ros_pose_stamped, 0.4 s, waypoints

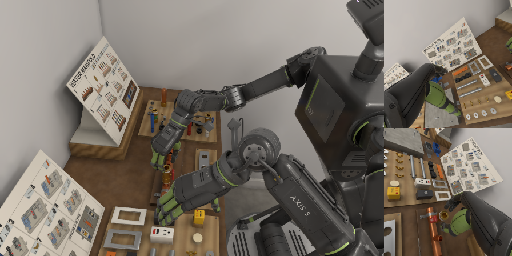R 561 12 945, 0 0 -100, 74 67 0, 36, tips 14 21 124, 24 72 125, 6 73 125, -10 40 65, -22 39 59. L 519 299 1113, 0 0 -100, -100 0 0, 96, tips 15 12 123, 21 -106 124, 4 -106 125, -13 -107 122, -28 -104 102. Base. Camera 584 650 1635, -11 -76 -64, -99 8 8
right_pose: {position: {x: 0.5611, y: 0.0119, z: 0.9451}, orientation: {x: -0.407, y: -0.913, z: 0.000, w: 0.002}}
right_gripper: {position: 0.0360}
right_thumb: {thumb_x: 0.0145, thumb_y: 0.0214, thumb_z: 0.1243}
right_index: {index_x: 0.0236, index_y: 0.0721, index_z: 0.1253}
right_middle: {middle_x: 0.0057, middle_y: 0.0727, middle_z: 0.1248}
right_ring: {ring_x: -0.0099, ring_y: 0.0397, ring_z: 0.0649}
right_little: {little_x: -0.0217, little_y: 0.0389, little_z: 0.0594}
left_pose: {position: {x: 0.5189, y: 0.2993, z: 1.1126}, orientation: {x: 0.707, y: -0.707, z: -0.001, w: 0.001}}
left_gripper: {position: 0.0960}
left_thumb: {thumb_x: 0.0150, thumb_y: 0.0120, thumb_z: 0.1231}
left_index: {index_x: 0.0211, index_y: -0.1056, index_z: 0.1242}
left_middle: {middle_x: 0.0040, middle_y: -0.1062, middle_z: 0.1253}
left_ring: {ring_x: -0.0126, ring_y: -0.1069, ring_z: 0.1215}
left_little: {little_x: -0.0281, little_y: -0.1044, little_z: 0.1022}
base: {forward: 0.0000, left: 0.0000, turn_left: 0.000}

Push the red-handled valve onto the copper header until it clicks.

right_pose: {position: {x: 0.5608, y: 0.0122, z: 0.9561}, orientation: {x: -0.408, y: -0.913, z: 0.003, w: 0.000}}
right_gripper: {position: 0.0337}
right_thumb: {thumb_x: 0.0150, thumb_y: 0.0239, thumb_z: 0.1243}
right_index: {index_x: 0.0236, index_y: 0.0701, index_z: 0.1253}
right_middle: {middle_x: 0.0062, middle_y: 0.0707, middle_z: 0.1248}
right_ring: {ring_x: -0.0100, ring_y: 0.0402, ring_z: 0.0653}
right_little: {little_x: -0.0215, little_y: 0.0389, little_z: 0.0595}
left_pose: {position: {x: 0.5188, y: 0.2994, z: 1.1126}, orientation: {x: 0.707, y: -0.707, z: -0.002, w: 0.000}}
